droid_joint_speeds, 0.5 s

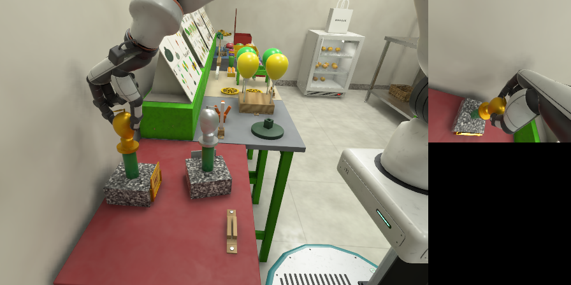R joints 3 27 90 -43 39 30, 759 -94 230, -5 -12 -99, 92 -39 0, 23, tips 21 37 176, 21 99 178, 9 64 89, -14 61 79, -31 59 72. Torso joints 536. Base. Camera 553 452 506, -3 -85 -52, -100 1 4

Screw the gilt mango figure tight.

[-0.18, 0.42, -0.67, -0.60, 1.35, 0.85, 0.94, 0.000, 0.000, 0.000, 0.000, 0.000, 0.000, 0.000, 0.000, 0.000, 0.000, 0.000, 0.000, 0.000, 0.000, 0.000, 0.000, 0.000, 0.000, 0.000]
